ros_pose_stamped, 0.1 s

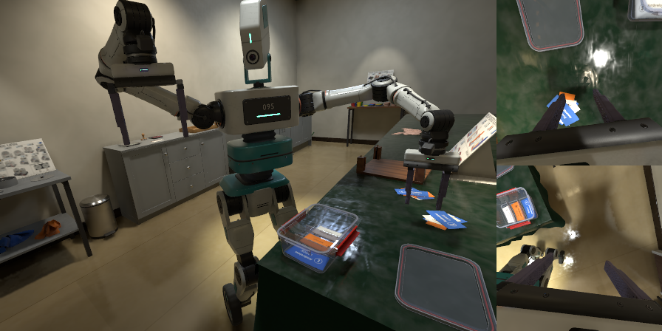R 347 -412 378, 0 0 -100, 0 -100 0, 128. L 544 337 87, 0 -1 -100, -85 -53 1, 68. Base. Camera 970 -407 464, -89 33 -30, 37 93 -8
right_pose: {position: {x: 0.3470, y: -0.4125, z: 0.3779}, orientation: {x: -1.000, y: 0.001, z: 0.000, w: 0.000}}
right_gripper: {position: 0.1280}
left_pose: {position: {x: 0.5441, y: 0.3371, z: 0.0873}, orientation: {x: 0.874, y: -0.486, z: 0.001, w: 0.004}}
left_gripper: {position: 0.0684}
base: {forward: 0.0000, left: 0.0000, turn_left: 0.000}

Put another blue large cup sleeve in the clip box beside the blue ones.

right_pose: {position: {x: 0.3471, y: -0.4125, z: 0.3777}, orientation: {x: -1.000, y: 0.001, z: 0.000, w: 0.000}}
left_pose: {position: {x: 0.5565, y: 0.4019, z: 0.0693}, orientation: {x: 0.941, y: -0.339, z: 0.000, w: -0.001}}
base: {forward: -0.0001, left: -0.0001, turn_left: 0.000}
